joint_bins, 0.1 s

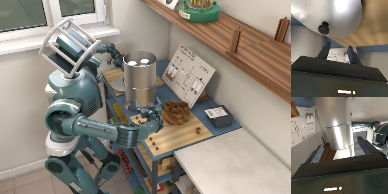R joints 99 23 -123 96 40 45 45, 396 104 199, -27 96 -1, -96 -27 -1, 109. L joints 90 132 -102 100 -50 56 109, 233 594 98, 64 -26 -72, 37 93 0, 54. Torso joints 382. Base. Camera 458 -1106 1108, -5 81 -59, 100 6 0

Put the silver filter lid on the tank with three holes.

128 127 128 126 128 128 129 252 128 127 127 126 128 128 128 124 128 118 119 128
